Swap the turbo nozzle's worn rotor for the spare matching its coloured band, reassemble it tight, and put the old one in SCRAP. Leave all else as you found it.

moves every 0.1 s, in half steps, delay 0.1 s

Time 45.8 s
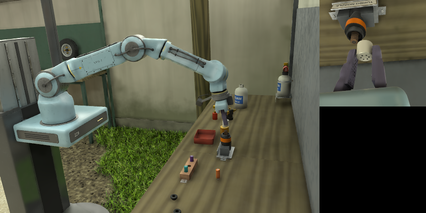C518 R562602515520598495523501597024e476525532

R511558578
R511562570
R509560556
R505558542
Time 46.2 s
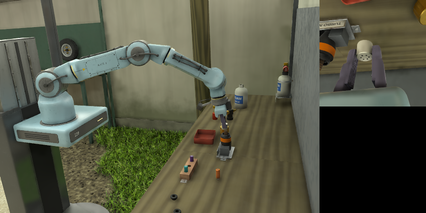C518 R565615533520598495523500597024e480534543

R504552530
R503546518
R502536508
R501526502
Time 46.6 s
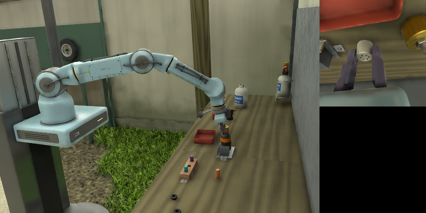C518 R566625538520598495523500597024e481541545

R500518500
R500510500500500500511
R500504500
hold
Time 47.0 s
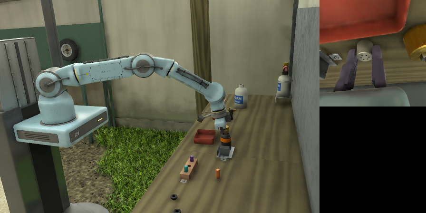C518 R566629538520598495523500597024e482544545

hold
hold
hold
R501484504
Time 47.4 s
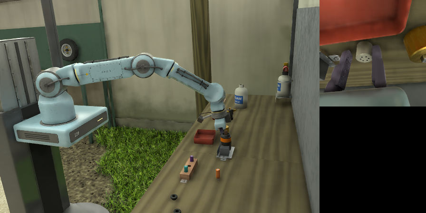C518 R566629538520598495523500597035e482544545

R502468506
R500448494499500498500
R496436476499500498489
R493426450501500496500
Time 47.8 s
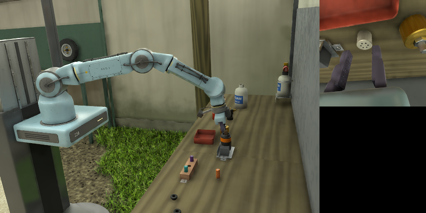C518 R566621538521598495523500597035e481539545

R490428432499500496500
R488434418499500496500
R487444416499500496500
R486460419499500496500
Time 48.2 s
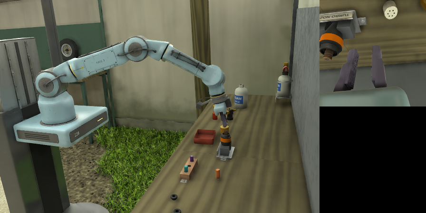C518 R564606523524597494523500597024e477526538

R489478428499500496500
R492504448499500496500
R494524464
R497534480
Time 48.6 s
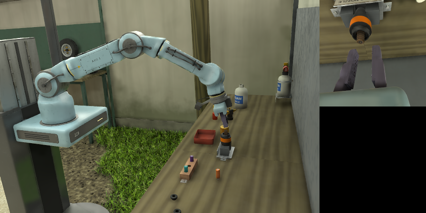C518 R561604508526596493523500597024e475522528

R499530490
R499520496
R499510496
hold
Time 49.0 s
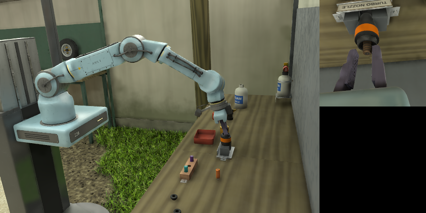C518 R561609507526596493523500597024e475525527

R500502500
R500500500500500500485
R500500500
hold
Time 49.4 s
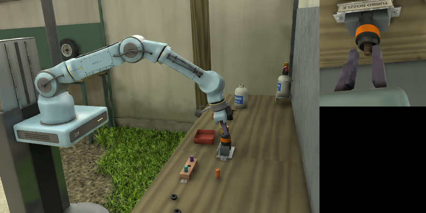C518 R561609506526596493523500597020e475525527

hold
hold
hold
R500500500500500500496
hold
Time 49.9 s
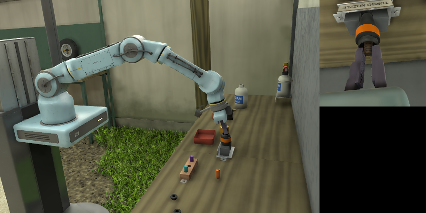C518 R561609506526596493523500597012e475525527

hold
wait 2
R500484500
R500468500
R497454505
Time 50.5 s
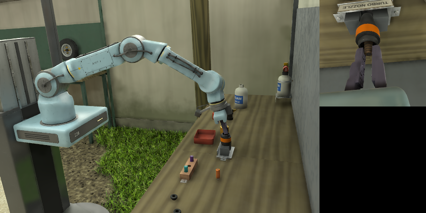C518 R561607506527596493523500597012e475523527

R495456512
R486470533
R478494556
R472516578
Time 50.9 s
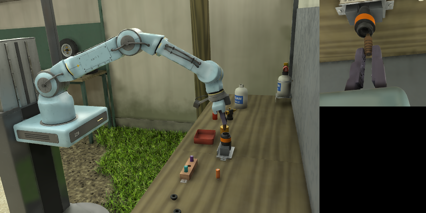C518 R559600512527596493523500597012e472515531

R466532588
R464542589
R468544579
R472542566
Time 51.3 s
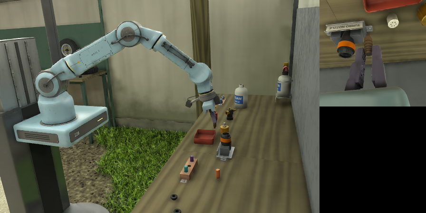C518 R553606528527596493523500597012e472511540

R479540553
R487532535
R491526521
R496514509
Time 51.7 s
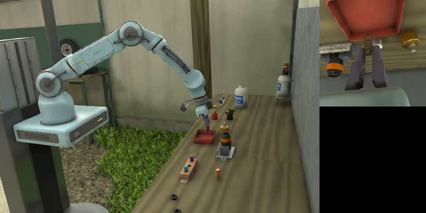C518 R548614540527596494523500597012e472512548

hold
R500500500
hold
R500502500
R500512500
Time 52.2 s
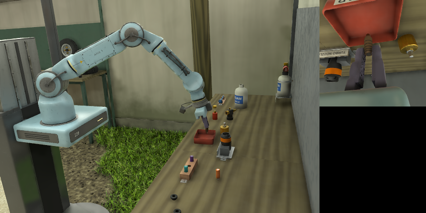C518 R547616541527596494523500597012e473513548

R500524500
R502532499
R502530499
R500522500
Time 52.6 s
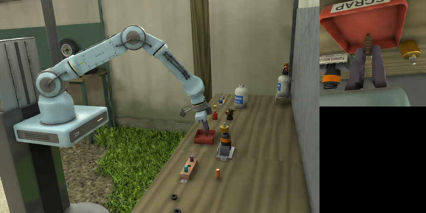C518 R548621541526596494523500597012e474516548

R500512500499500498512
hold
R500502500500500500500
hold
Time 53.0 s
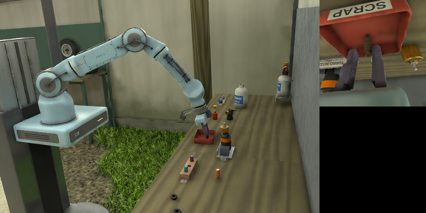C518 R548624541527596494523500597024e475518549

hold
hold
R501486504
R501472504
R499468490
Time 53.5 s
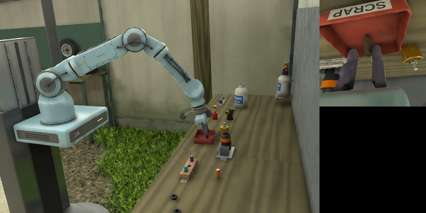C518 R548622542527596494523500597024e474516549

R499472467
R498478438499500498500
R496482418
R496486404501500498500
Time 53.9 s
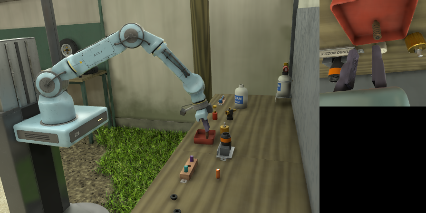C518 R547616532528596493523500597024e472512541

R496490395
R496494393499500498500
R496496393499500496500
R496498393499500496500
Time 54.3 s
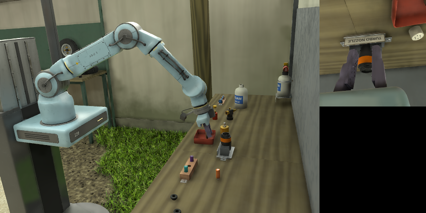C518 R547614512529596493523500597024e471513528

R493500392
R496500393499500498500
R496502393499500496500
R496504402
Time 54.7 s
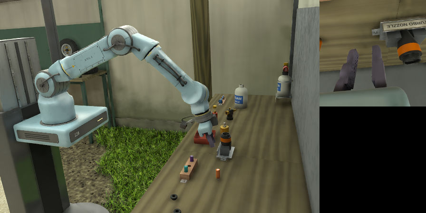C518 R545614489531595493523500597024e468516512

R497506405499500498500
R499508421499500498500
R497510435
R498510455499500498500
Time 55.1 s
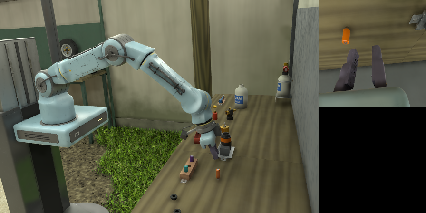C518 R544615469532594492523500597024e465523500

R498512469
R500508485
hold
hold
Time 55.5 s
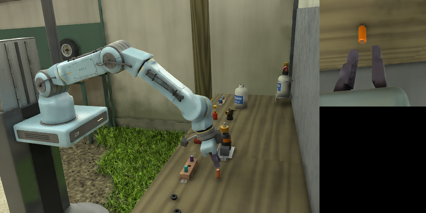C518 R544617461533594492523500597024e464528496

hold
R499512496
R498522492
R497526490
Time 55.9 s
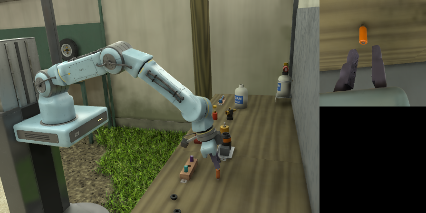C518 R544619461533594492523500597024e464529495

R498524492
R499518496
R499510498
R499504498
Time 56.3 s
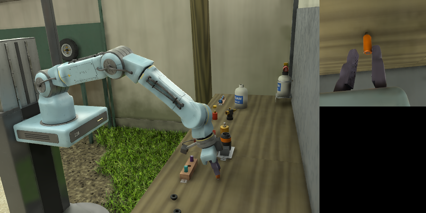C518 R544623459533594492523500597024e464533494

hold
hold
R501500502500500500485
hold
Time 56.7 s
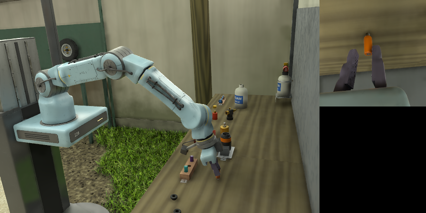C518 R544624459533594492523500597024e464533494

R500500500
hold
R500500500500500500495
hold
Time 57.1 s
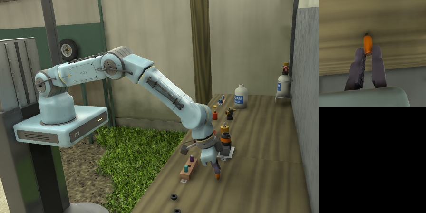C518 R544624459533594492523500597012e464533494

hold
R500500500500500500504
hold
hold
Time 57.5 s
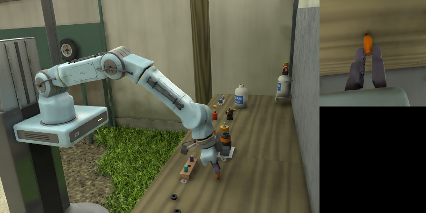C518 R544624459533594492523500597012e464533494

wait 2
R501484502
R502468508
R510454528
R521448552
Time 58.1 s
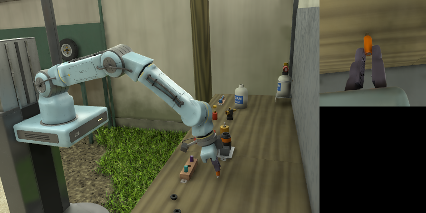C518 R544620460533594492523500597012e464530495

R526448574
R530452587
R534456594
R537460596
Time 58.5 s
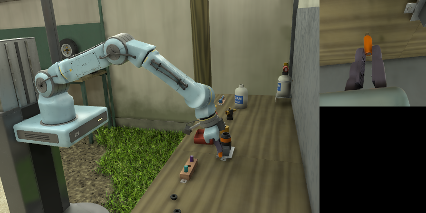C518 R549609475533594492523500597012e466521505

R534468594
R533472589
R527480578
R523488562
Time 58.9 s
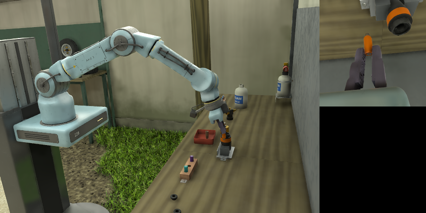C518 R557602495533594492523500597012e470516519

R517498545
R512506530
R506506513
R501502504
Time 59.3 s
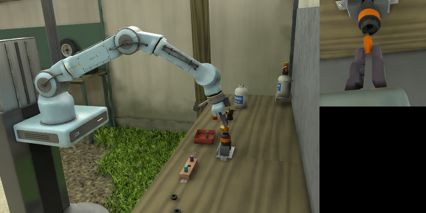C518 R561601506533594492523500597012e472517526

hold
hold
R500508500
R500518500
R500524500
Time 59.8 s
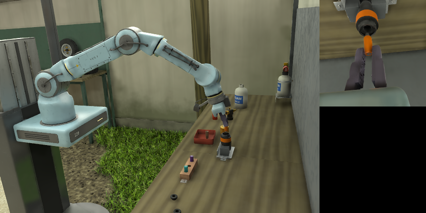C518 R561602506533594492523500597012e472517526

R500526500
R500524500
R500520500
R500516500
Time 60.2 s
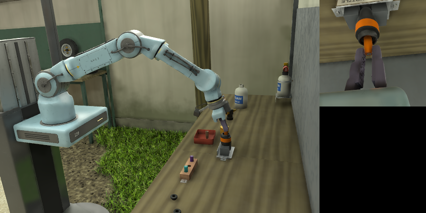C518 R561607506533594492523500597012e474520526

R500512500
hold
hold
R500500500
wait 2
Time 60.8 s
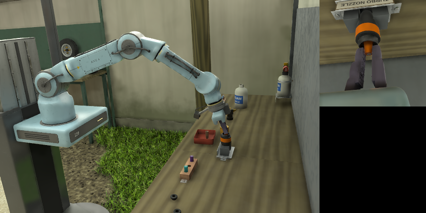C518 R561609506533594492523500597012e474521526

hold
R500500500500500500512
hold
hold
hold
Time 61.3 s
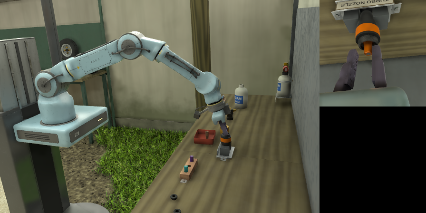C518 R561609506533594492523500597024e474522526

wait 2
R501486504500500500512
R503472512
R506468529501500502500
R507476550502500506500
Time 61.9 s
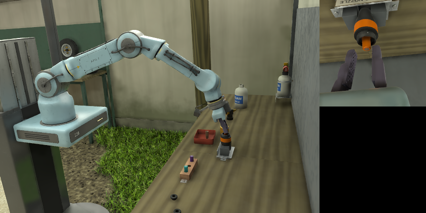C518 R561606507533594492523500597032e473520526

R512498573503500510500
R515522593503500512500
R517546599503500512500
R516556589503500510500
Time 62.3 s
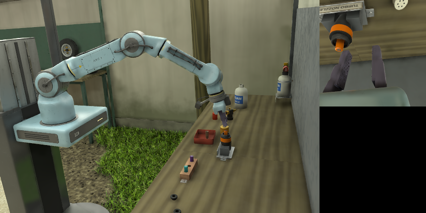C518 R564605523527596494523500597036e476522536

R512562567500500508500
R507558548500500506500
R504546528501500504500
R501534512
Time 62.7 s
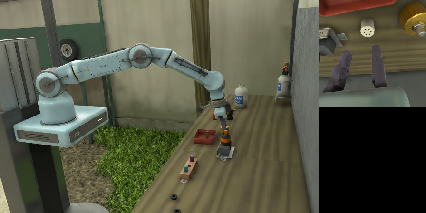C518 R566618538521598495523500597036e480535545

R501518504
R501506502
hold
hold
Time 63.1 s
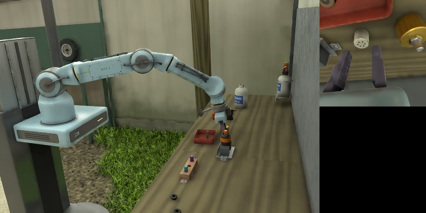C518 R566622540520598495523500597036e481540546

R500512500
R499524498
R499530496
R498526494
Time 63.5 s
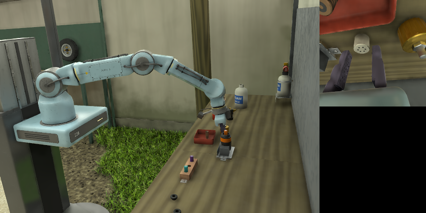C518 R566626539520598495523500597036e482541546

R498520494
R499510496
hold
hold
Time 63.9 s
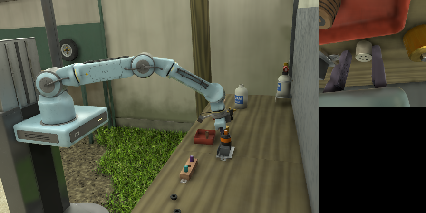C518 R566629538520598495523500597036e482544545

R500500500500500500485
hold
hold
hold
R500500500500500500493
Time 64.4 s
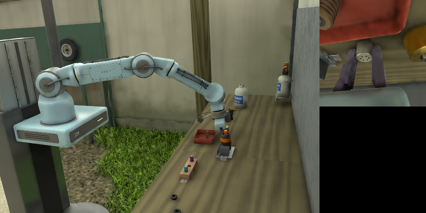C518 R566629538520598495523500597025e482544545

hold
hold
R499484498
R499466496
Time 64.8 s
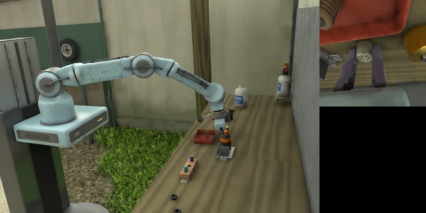C518 R566629538520598495523500597024e482544545

R497446482
R494434464
R490424442
R489424430
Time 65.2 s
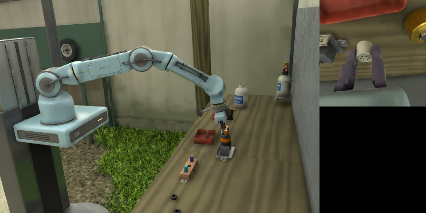C518 R565619534521598495523500597024e480535543

R487434423
R487444421
R488460427
R491478438
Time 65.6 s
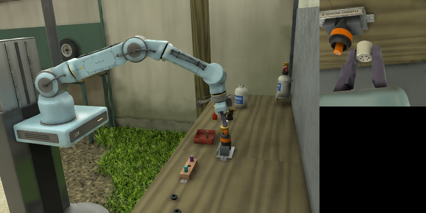C518 R562603516520598495523500597024e476524531

R494500456
R495514474
R500514492
hold
